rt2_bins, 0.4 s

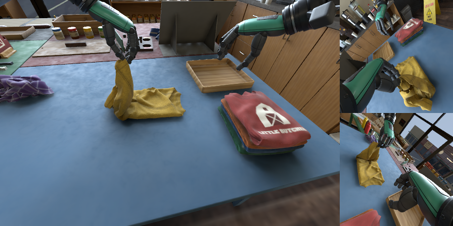R 589 -234 195, 18 19 -97, 65 72 26, 46, tips 15 17 125, 21 77 126, 4 77 126, -13 77 122, -28 79 109. L 627 74 189, -1 2 -100, -9 100 2, 0, tips 15 -43 122, 21 -57 125, 4 -55 124, -13 -52 121, -28 -54 109. Base. Head -6 30. Camera 205 -10 378, 70 -9 -71, -10 -99 3

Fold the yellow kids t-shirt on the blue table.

0 128 128 128 128 128 128 134 128 128 128 128 128 128 128 128 128 128 128 128 128 128 128 127 162 138 115 127 128 255 128 128 128 128 128 128 128 128 128 128 128 128 128 128 128 128 128 128 128 128
